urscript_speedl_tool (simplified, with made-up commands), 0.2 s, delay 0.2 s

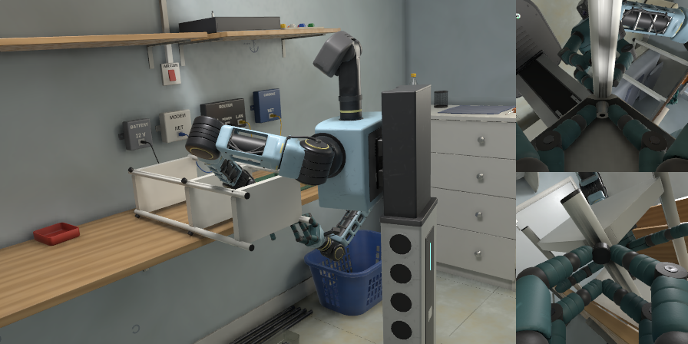R 90 550 1534, -56 -68 -47, 10 -62 78, 11, tips 18 -14 130, 19 13 131, -19 5 128, -19 -6 128. L 66 512 1518, 75 63 20, 48 -73 49, 112, tips 19 92 115, 19 -92 115, -19 -12 132, -19 13 133. Base. Camera 1346, -2 23 97, 100 8 0

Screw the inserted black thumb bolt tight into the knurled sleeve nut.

right: speedl(in_tool([0.008, -0.038, -0.002, 0.16, 0.02, 2.13]), a=5)
right: rq_move(255)
right: set_thumb([0.000, 0.000, 0.000])
right: set_index([0.000, 0.000, 0.000])
right: set_middle([0.000, 0.000, 0.000])
right: set_ring([0.000, 0.000, 0.000])
left: speedl(in_tool([0.000, 0.000, 0.000, 0.00, 0.00, 0.00]), a=5)
left: rq_move(0)
left: set_thumb([0.000, 0.000, 0.000])
left: set_index([0.000, 0.000, 0.000])
left: set_middle([0.000, 0.000, 0.000])
left: set_ring([0.000, 0.000, 0.000])
set_base([0.000, 0.000, 0.00])
